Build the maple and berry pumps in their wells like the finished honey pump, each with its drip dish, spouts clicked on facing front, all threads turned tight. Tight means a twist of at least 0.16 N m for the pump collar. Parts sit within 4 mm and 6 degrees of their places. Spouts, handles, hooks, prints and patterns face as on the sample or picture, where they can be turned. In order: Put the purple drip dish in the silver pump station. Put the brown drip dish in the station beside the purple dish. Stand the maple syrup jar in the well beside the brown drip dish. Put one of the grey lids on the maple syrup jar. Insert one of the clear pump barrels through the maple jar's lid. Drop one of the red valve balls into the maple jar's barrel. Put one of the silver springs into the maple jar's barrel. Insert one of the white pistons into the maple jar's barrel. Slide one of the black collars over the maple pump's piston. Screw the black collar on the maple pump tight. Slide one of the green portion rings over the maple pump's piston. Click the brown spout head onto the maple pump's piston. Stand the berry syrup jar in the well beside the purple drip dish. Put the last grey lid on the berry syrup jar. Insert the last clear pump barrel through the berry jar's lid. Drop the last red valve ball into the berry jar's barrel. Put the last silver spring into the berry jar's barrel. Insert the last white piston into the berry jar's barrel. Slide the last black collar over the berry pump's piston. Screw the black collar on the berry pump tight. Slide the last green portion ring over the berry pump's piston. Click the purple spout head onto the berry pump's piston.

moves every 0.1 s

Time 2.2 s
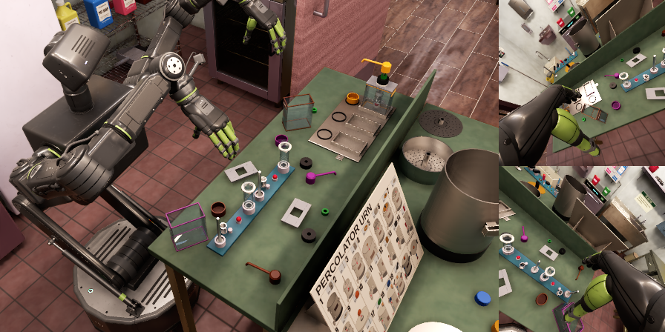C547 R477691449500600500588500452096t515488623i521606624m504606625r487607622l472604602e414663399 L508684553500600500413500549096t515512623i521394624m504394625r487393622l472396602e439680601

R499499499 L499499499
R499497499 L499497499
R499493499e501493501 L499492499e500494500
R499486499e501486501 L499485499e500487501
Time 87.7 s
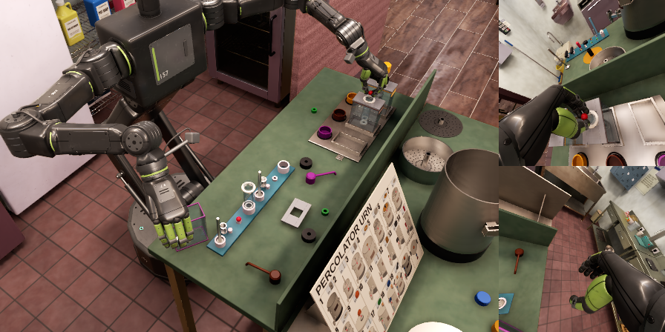C547 R459702392500600500546500411050t515514624i521579625m504580625r488580622l473582609e373664431 L602725548501600500404501528008t515465624i524442626m506443626r490457556l478459551e538674622

Lt500502500i500498500m500498500
Lt500504500i500495500m500495500
Lt500509500i500490500m500489500r500501502l500501501
Lm500490500r500500504l500502505
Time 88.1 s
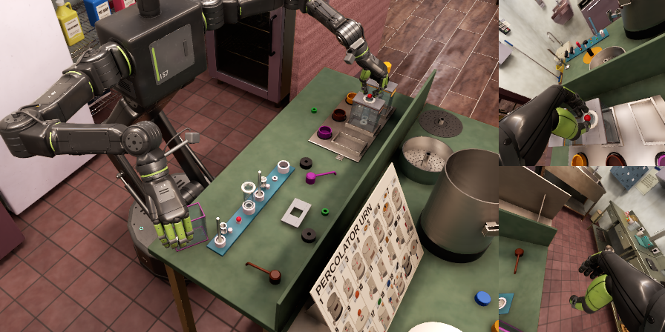C547 R459702392500600500546500411050t515514624i521579625m504580625r488580622l473582609e373664431 L602725548501600500404501528015t515469624i524439626m506440626r490457556l478459551e538674622

Lt500504500i500495500m500494500r500502506
Lr500501503
Lr500503504
Lm500501500r500502503l501500502
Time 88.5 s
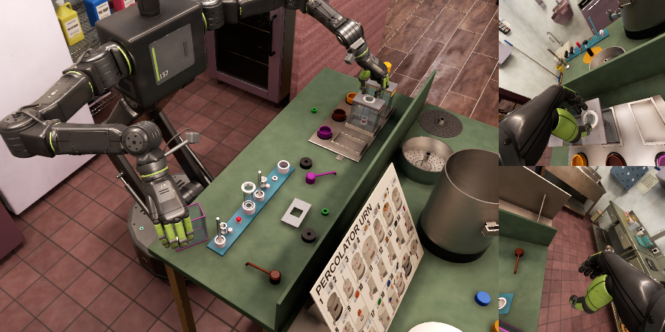C547 R459702392500600500546500411050t515514624i521579625m504580625r488580622l473582609e373664431 L602725548501600500404501528028t515474624i524432626m506432626r490459562l478461556e538674622

Lr500501503
Lr500500502
Ll500500502
Lr500499501
Ll500500502
L499495501
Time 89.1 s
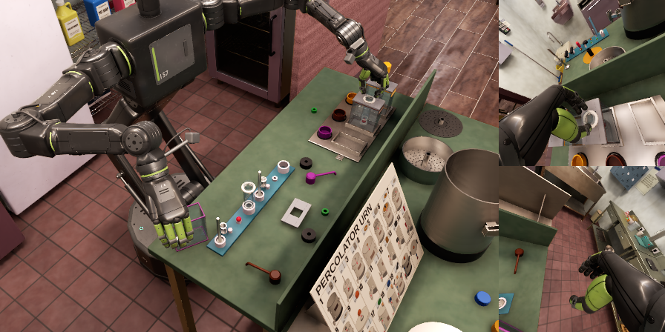C547 R459702392500600500546500411050t515514624i521579625m504580625r488580622l473582609e373664431 L602725548501600500404501528027t515474624i524432626m506433626r490460566l479461559e538674622

L499489501
L494482496500499500500
L484477488500498500500
L472482480500496500500t500506500i500494500m500494500e503493492
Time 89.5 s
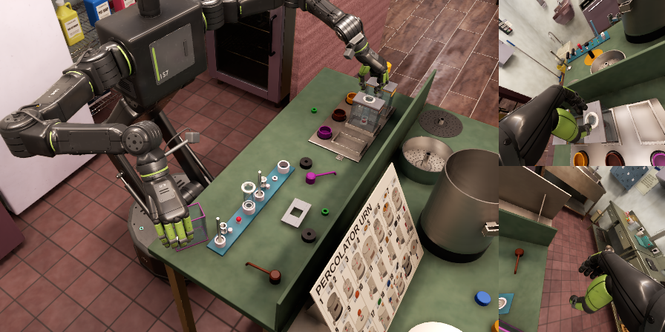C547 R459702392500600500546500411050t515514624i521579625m504580625r488580622l473582609e373664431 L599719546501600500404501527027t515474624i524432626m506433626r490459566l479461560e538672621

L463495474500495500500e505494487
L459507470500495500500e507498481
L458513469500494500500e508502477
L458515470500494501500e508502473
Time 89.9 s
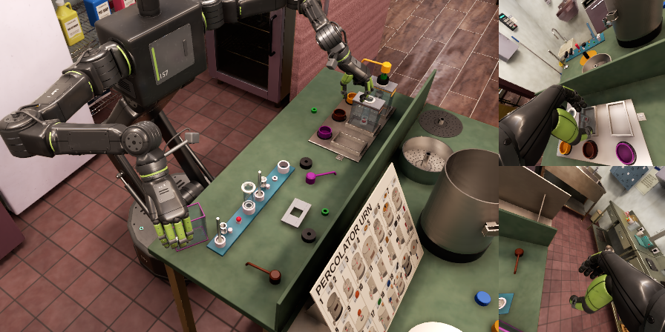C547 R459702391500600500546500411050t515514624i521579625m504580625r488580622l473582609e373664431 L582720533502600500402502519039t514480624i524426626m506427626r490459566l479461560e541671614

L457515470500494501500
L458515470500494500500
L458515470500494500500
L458516470500495500500
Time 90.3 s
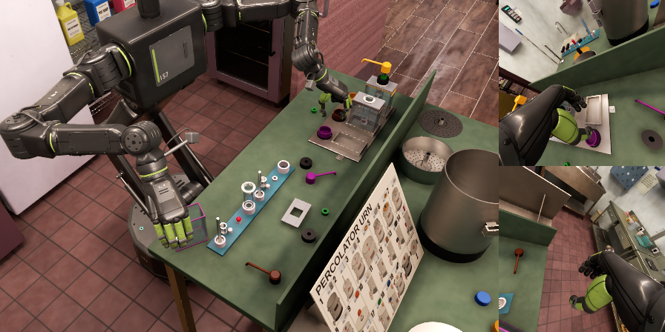C547 R458702391500600500546500411050t515514624i521579625m504580625r488580622l473582609e373665431 L564728520502600500400502510039t514480624i524426626m506427626r490459566l479461560e544673599

L458515470500495501500
L458515470500494501500e499508453
L459515471500494500500e495509450
L459515471500494500500e492512452
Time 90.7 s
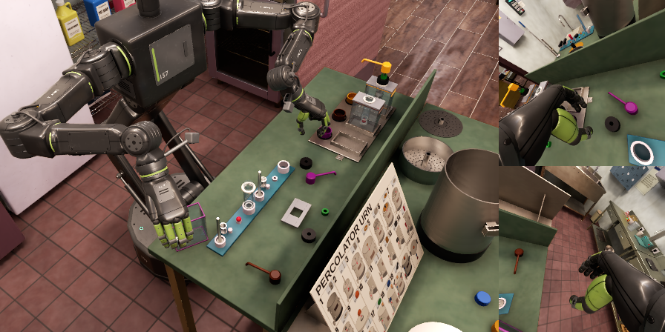C547 R459702391500600500546500411050t515514624i521579625m504580625r488580622l473582609e373664431 L546734506501600500400501501039t514480624i524426626m506427626r490459566l479461560e544677579

L459516471500494500500e488514451
L459515471500494500500e484513451
L458516471500495500500e480502449
L459515471500495500500e477491450
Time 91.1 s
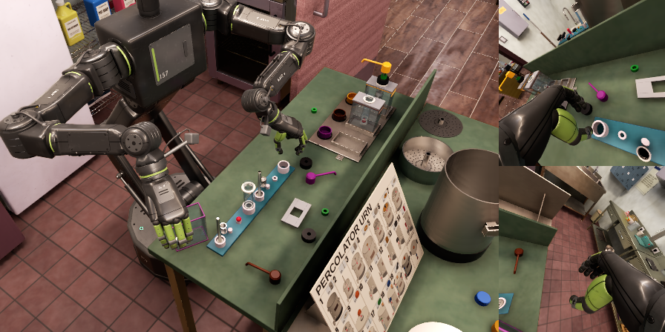C547 R458702391500600500546500411050t515514624i521579625m504580625r488580622l473582609e373664431 L528742493501600501400501492039t514480624i524426626m506427626r490459566l479461560e537682557

L462513472499494500500e474498454
L466512476500495500500e475509464
L471510481500496500500e477512472
L479507486499497500500e482509480
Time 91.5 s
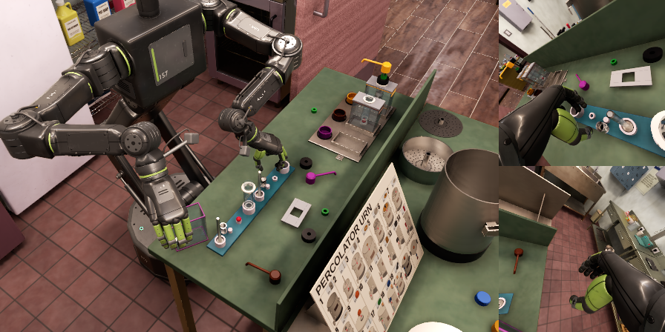C547 R458702391500600500546500411050t515514624i521579625m504580625r488580622l473582609e373664431 L513748481501600501401501485039t514480624i524426626m506427626r490459566l479461560e527683540

L487505491e487505486
L493502496500499500500
hold
L499499501
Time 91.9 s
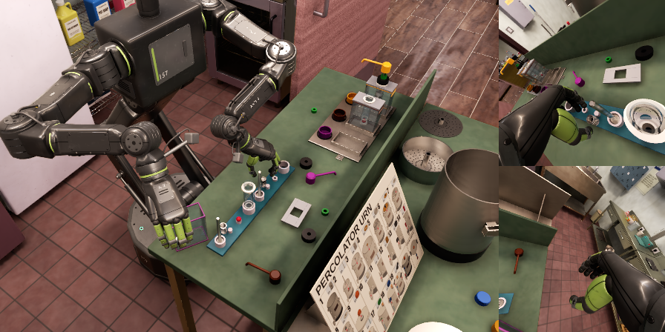C547 R458702391500600500546500411050t515514624i521579625m504580625r488580622l473582609e373664431 L509749478502600501402502483039t514480624i524426626m506427626r490459566l479461560e523684536

hold
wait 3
L501499502
hold
L501499502
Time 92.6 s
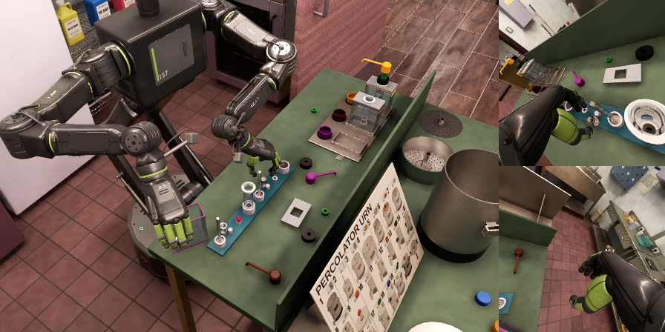C547 R458702391500600500546500411050t515514624i521579625m504580625r488580622l473582609e373664431 L509749478501600501402502483039t514480624i524426626m506427626r490459566l479461560e523685536

hold
hold
L499504501t501499500i500502500m500501500
L499510501t501494499i500503499m500503499l500500499
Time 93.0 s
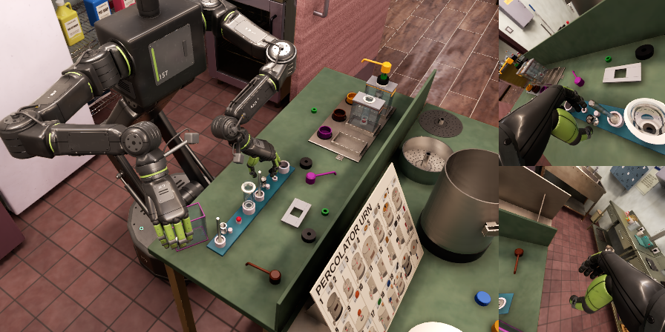C547 R458702391500600500546500411050t515514624i521579625m504580625r488580622l473582609e373664431 L509751478501600501402501483038t515480624i524427626m506427626r490459566l479461560e523685536

L500514501t500496500i500504500m500504500l501500500
L501514501t500496499m500502499
L500512501t500500501m500501500l500500501
L500509501t500497500i500501500m500502500l499500500
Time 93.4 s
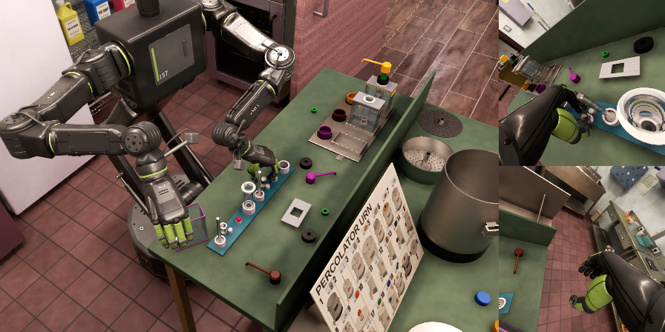C547 R458702391500600500546500411050t515514624i521579625m504580625r488580622l473582609e373664431 L509757478501600501402501483031t515476624i524430626m506430625r490459566l479461560e522689536

L500504502t500502501m500499501l500501500
Lt500501500m501500500l501500500
Lt500501500l501500500
L500499501t500494500i500506500m500505500
Lt500494500
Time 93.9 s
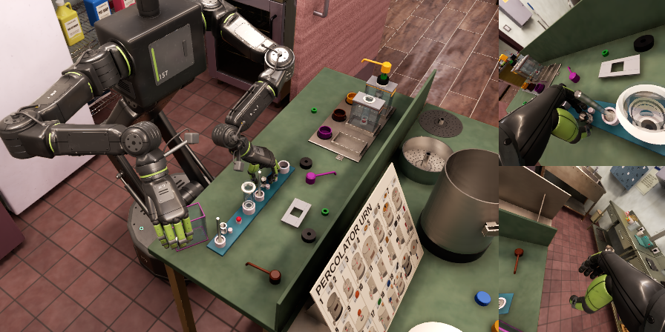C547 R458702391500600500546500411050t515514624i521579625m504580625r488580622l473582609e373664431 L509758478501600501402502483029t515475625i524432626m507431625r490459566l479461560e522690536

Lt500495500i500506500m500505500
Lt500495500m500505500
Lt500496500i500501500m500505500
Lt500495500m500505500
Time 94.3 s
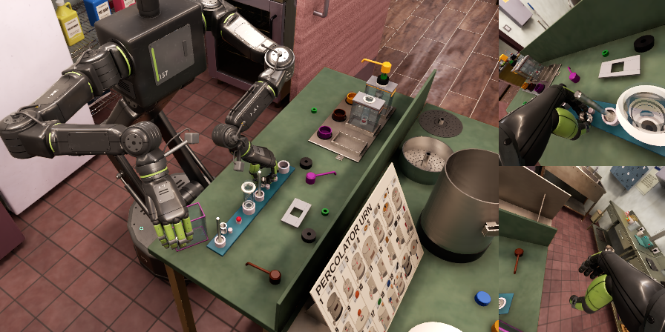C547 R458702391500600500546500411050t515514624i521579625m504580625r488580622l473582609e373664431 L509758478502600501402502483018t515469625i524436626m507437626r490459566l479461560e522690536

Lt500497499i500504499m500501499
Lt500493497i499506498m500503498r500500499l500500499
Lt500490496i499508497m499505497r500500497l500500497
Lt500491497i499508498
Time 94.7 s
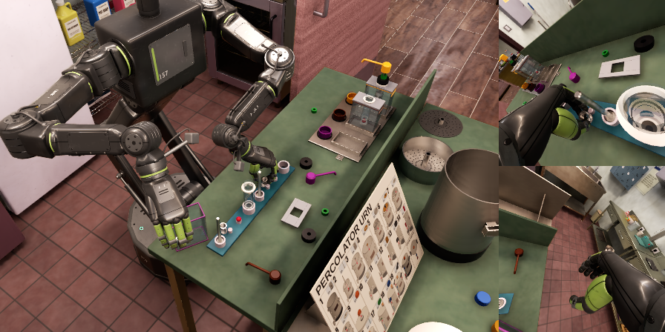C547 R459702391500600500546500411050t515514624i521579625m504580625r488580622l473582609e373664431 L509758478502600501402502482015t515467624i524436626m506437625r490459565l479461558e522690536

Lr500500497l501500497
Lm500505498r500500497l501499497
L499500501500501501500
Lr500500497l500500498
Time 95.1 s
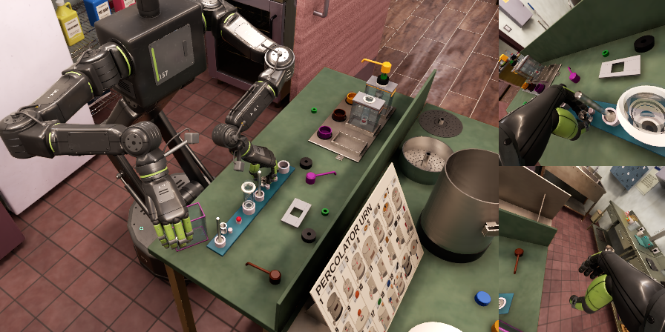C547 R458702391500600500546500411050t515514624i521579625m504580625r488580622l473582609e373664431 L509758478502600501402502482015t515467624i524437626m506438625r490460561l479460555e522689536

Lr500500497l500500498
L499499501
L499493501
L500485502r499499498l500499499
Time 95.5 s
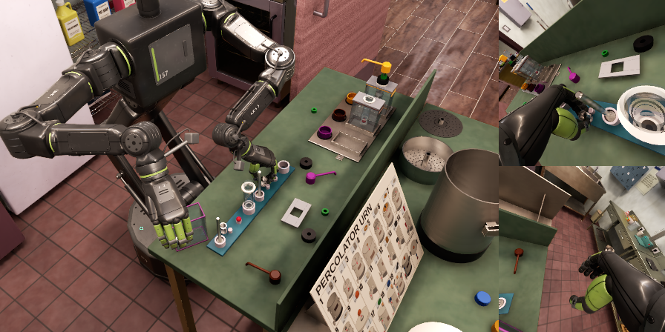C547 R458702391500600500546500411050t515514624i521579625m504580625r488580622l473582609e373664431 L509757478501600501401501483014t515467624i524438626m506438625r491460558l479460553e522689536

L507473506t500494499i499505499m500504499
L514465511499501500500t500495499i499504499m500503499e515478512
L525466520500502500500r500498500l500499500e522474522
L535472527500503500500t501493498m500502499e526477532
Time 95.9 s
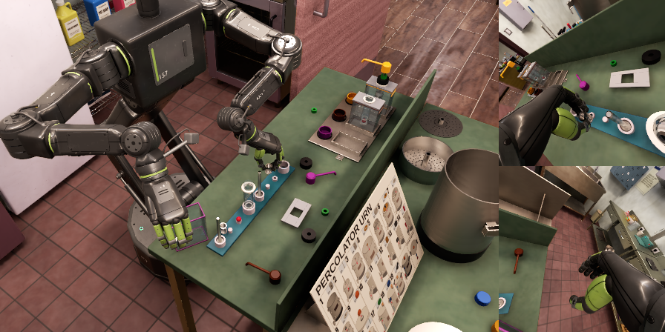C547 R458702391500600500546500411050t515514624i521579625m504580625r488580622l473582609e373664431 L515744483501600500401501485015t515468624i524438626m506439625r490459557l479459552e529681542

L541479531500503500500r500499500e527473538
L542483533500503500500t501492498e523473541
L542485533500503500500t501492498m500503499e520480544
L542486533501503500500t501491497i499505498m500504498r500500499l500500499
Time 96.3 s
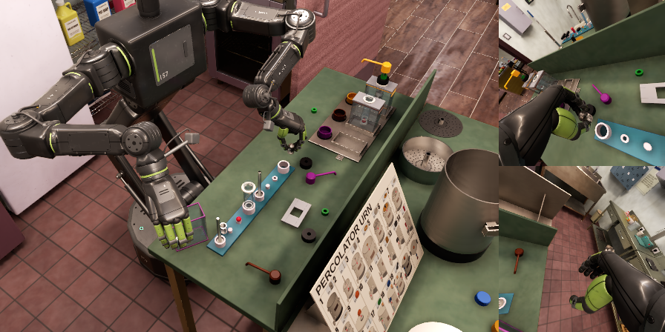C547 R458703391500600500546500411050t515514624i521579625m504580625r488580622l473582609e373665431 L533736497501600500401501490015t515468624i524438626m506438625r490458557l478458552e539670561

L542486533501503500500r500499499
L543486533500503500500
L543486533500503500500t501492498m500503499
L543486532500503500500t501491498
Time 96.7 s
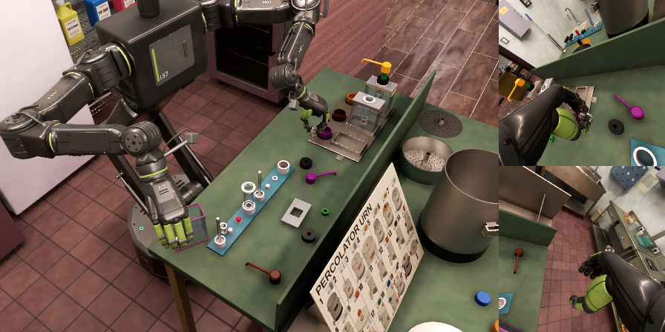C547 R458702391500600500546500411050t515514624i521579625m504580625r488580622l473582609e373665431 L550731509501600500400501494014t515467624i524438625m506439625r490457556l478458551e544667582

L542487533500504500500t501493499
L542486533500504499500t501494499i499504499m500502500
L543486533499503499500l501500501
L543486533499503500500t501493498m500503499e495498534
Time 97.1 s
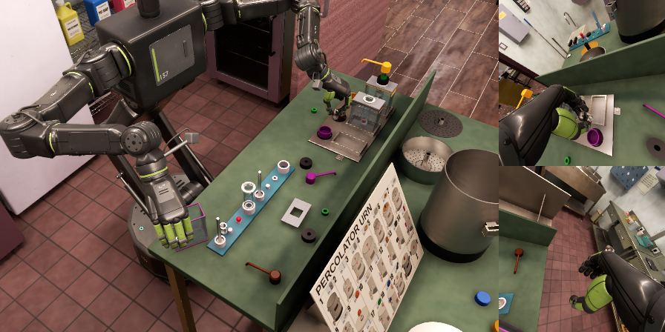C547 R458702391500600500546500411050t515514624i521579625m504580625r488580622l473582609e373665431 L568726523501600500400501499015t515468624i524438625m506438625r490457556l478458551e544667602

L542486532500503500500t501492498i499505499e494497531
L542486532500503499500t501491497m500504498l500500499e494499525
L541488532500503499500e494501522
L539489531500503500500t501492498m500503499e494500519
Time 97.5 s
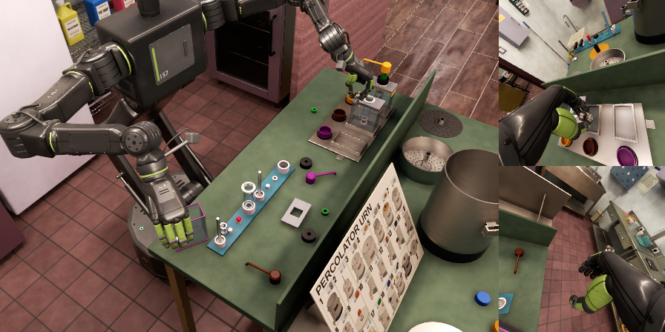C547 R459702391500600500546500411050t515514624i521579625m504580625r488580622l473582609e373664431 L587720537501600500400501504014t515467624i524438626m506439625r490457556l478458551e541666614

L533494526500503500500
L526499521500502499500t501491498i499506498
L516503513500501499500
L507506506t500494498i499504498m500502499
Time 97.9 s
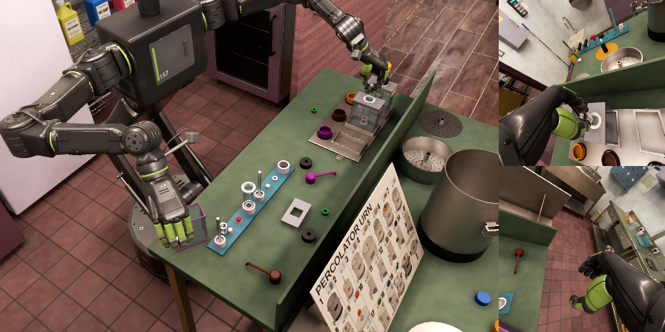C547 R459702392500600500546500411050t515514624i521579625m504580625r488580622l473582609e373664431 L601719548501600500400501508014t515467624i524438625m506438625r490457556l478458551e539667618

L502504502i499504499l500500501
Lr500501501
hold
hold
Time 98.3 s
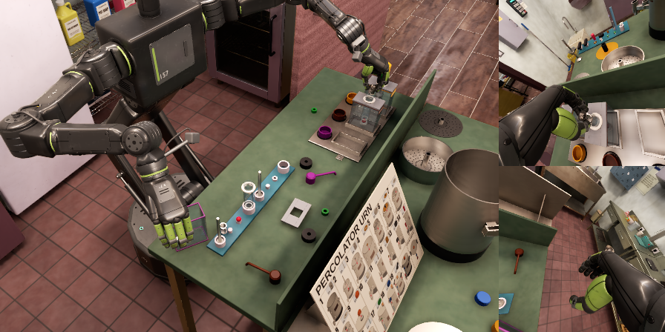C547 R459702392500600500546500411050t515514624i521579625m504580625r488580622l473582609e373664431 L602720548501600500400501508015t515468624i524438626m506438625r490458557l478458552e539668618

hold
hold
L498498499
hold
hold
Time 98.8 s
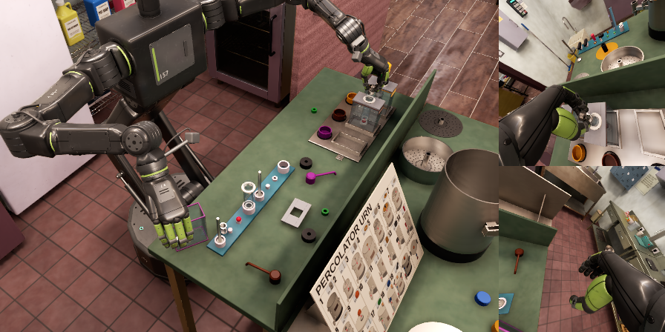C547 R459702391500600500546500411050t515514624i521579625m504580625r488580622l473582609e373664431 L602720548501600500400501508015t515468624i524438626m506438625r490458557l478458552e539668618

L499499501
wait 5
L499500501499501500500
L499501501498502499500
L498503501497502499500
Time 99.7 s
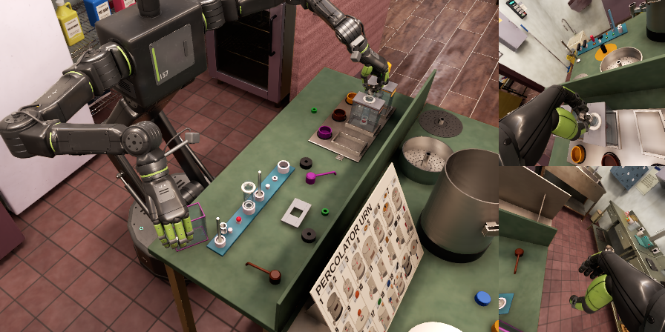C547 R459702391500600500546500411050t515514624i521579625m504580625r488580622l473582609e373664431 L602721548502600498400502510015t515468624i524438626m506438625r490458557l478458552e539668619

L498504502497502499500
L498504501
L499504501499501499500
L499504500
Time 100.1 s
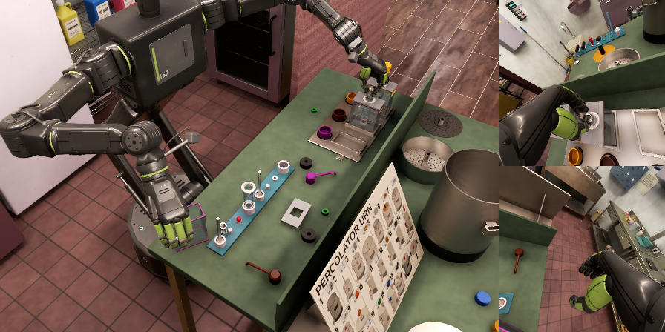C547 R459702392500600500546500411050t515514624i521579625m504580625r488580622l473582609e373664431 L601723548503600496401504511015t515468624i524438626m506438625r490458557l478458552e538669621

L499504501
L499504501
L499503501
L499502501t501497499i500502499m500501499
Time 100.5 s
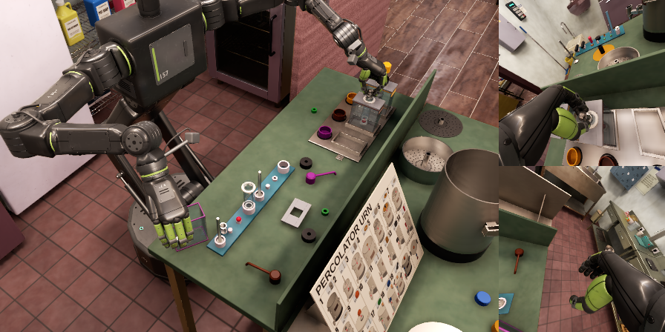C547 R459702392500600500546500411050t515514624i521579625m504580625r488580622l473582609e373664431 L601725548503600496401504511015t515468624i524438626m506438625r490458557l478458552e538670621

Lt501500500i500501500m500501500
Lt500502500i500498500m500498500
Lt500504500i500495500m500495500
Lt500508500i500491500m500491500r500500502l500500501
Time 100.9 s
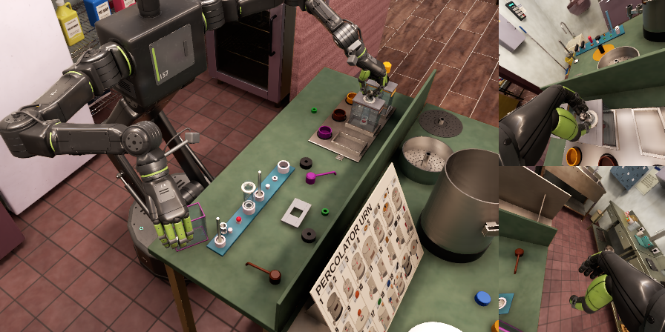C547 R459702392500600500546500411050t515514624i521579625m504580625r488580622l473582609e373664431 L601725548503600496401504511019t515470624i524436626m506436625r490458557l478458552e538670621

Li500493500m500493500l501502503
Lr500502506l500501503
Ll501502505
Lr500501504
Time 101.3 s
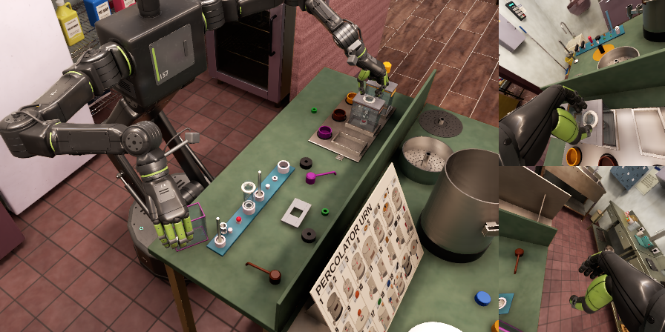C547 R459702392500600500546500411050t515514624i521579625m504580625r488580622l473582609e373664431 L601725548503600496401504511033t515477624i524429626m506429625r490460563l478461556e538670621

Li500501500r500501503l501501504
Lr500500502
Lr500500502
hold
L500496500
L500490500
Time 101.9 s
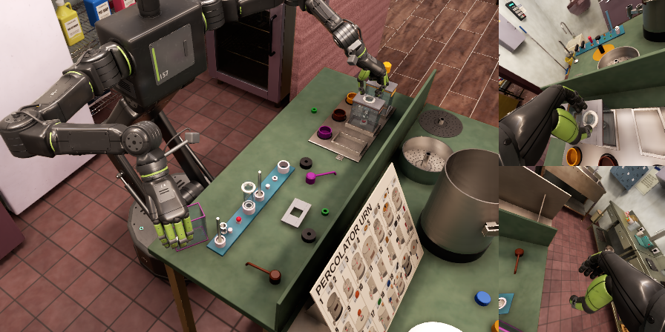C547 R459702392500600500546500411050t515514624i521579625m504580625r488580622l473582609e373664431 L601725548503600496401504511033t515477624i524430626m506429625r490460566l479461559e538670621

L495482497
L487474491
L477475481500501500500t500498500i500502500e502490493
L467485472t501492499i499505499m500503499r500500499l500500499e504489487
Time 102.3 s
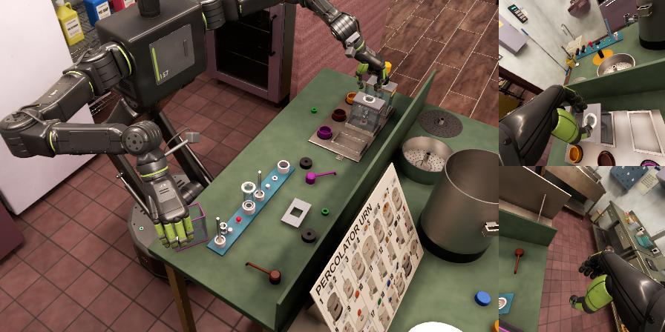C547 R459702392500600500546500411050t515514624i521579625m504580625r488580622l473582609e373664431 L598717545503600495401504512033t515477624i524430626m506429625r490460566l479461559e539667620

L461495467501502501500t500498500i500502500m500501500r499500500l500500501
L459501467t501491498i499505499m500505499r500500498l500500499
L459505467501502500500t500499500i500501500m500500501r500500501l500500501
L459505467t500492498i500504499m500503499r500500498l500499498
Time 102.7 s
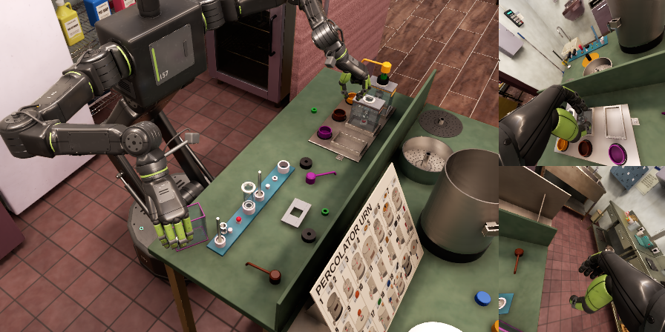C547 R459702391500600500546500411050t515514624i521579625m504580625r488580622l473582609e373664431 L579716529503600497401503515021t516469623i523435625m506433624r490460565l478461559e541665611

L459505467500502501500t499505502i501497501m500500501r500500501l500500501e506493468
L460505467500502501500t499505501
L460504467501502500500
L460505467i500499500
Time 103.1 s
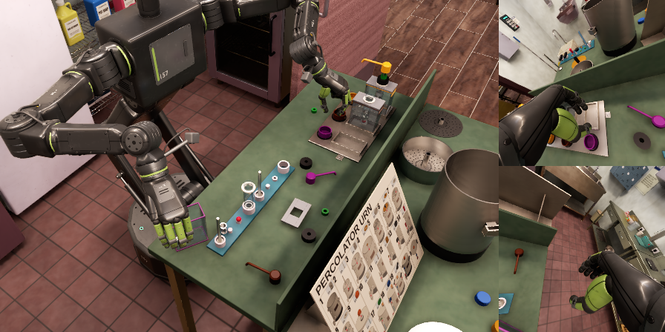C547 R459702391500600500546500411050t515514624i521579625m504580625r488580622l473582609e373664431 L562718514503600498402503517026t515473624i524432626m506433625r490460566l478461560e544663596

L460505468500502501500
L460505468500502501500e498498459
L460506468e495498455
L460505467500502500500e492499454
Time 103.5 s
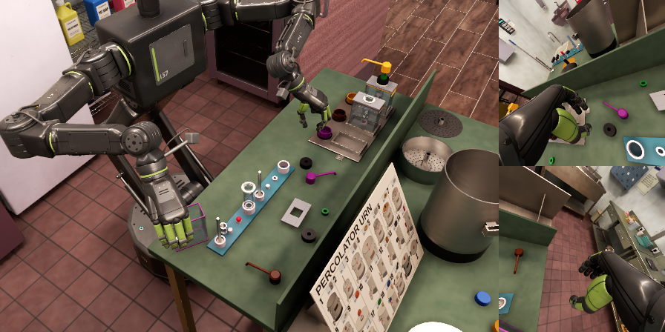C547 R458702391500600500546500411050t515514624i521579625m504580625r488580622l473582609e373664431 L544721499502600498402502519027t515474624i524432626m506433625r490460566l478461560e543663578

L460505467501502500500
L461504468501502500500
L460505468500502501500
L460505468500502501500e480505456
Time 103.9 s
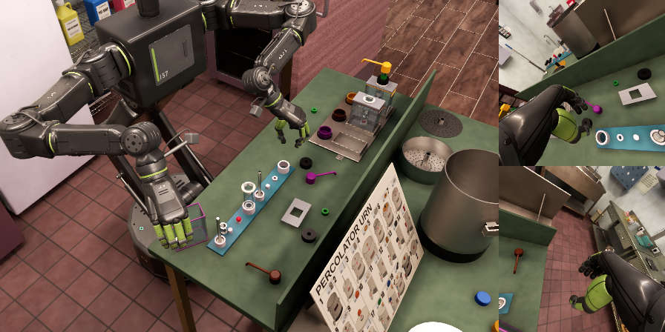C547 R458702391500600500546500411050t515514624i521579625m504580625r488580622l473582609e373664431 L529723486502600499402502522027t515474624i524432626m506433625r490460566l478461560e537664558

L461505469e477504457
L463504470500502500500e475504460
L467504473e476505466
L473503479e479505473
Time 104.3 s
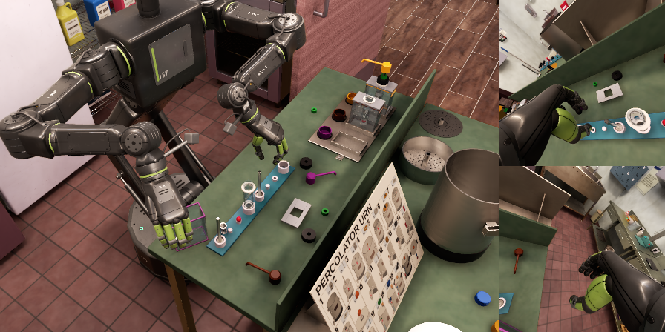C547 R458702391500600500546500411050t515514624i521579625m504580625r488580622l473582609e373664431 L512726472501600500403501525027t515474624i524432626m506433625r490460566l478461560e527666541

L480502485500501500500e483503480
L488500491
L494500496
hold
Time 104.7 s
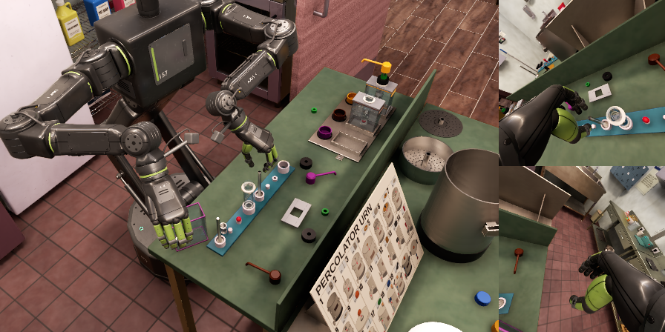C547 R458702391500600500546500411050t515514624i521579625m504580625r488580622l473582609e373664431 L505727465501600501403501525027t515474624i524432626m506433625r490460566l478461560e522667535

L499499501
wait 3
L500499502
L501499503
hold
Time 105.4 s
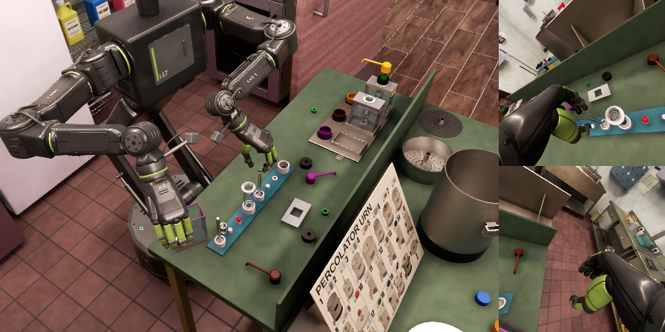C547 R458702391500600500546500411050t515514624i521579625m504580625r488580622l473582609e373664431 L505727465501600500403501525027t515474624i524432626m506433625r490460566l478461560e522667535

hold
hold
L500504501t501498500i500502500m500501500
L500510501t501494499i499504499m500503499r500500499l501500499
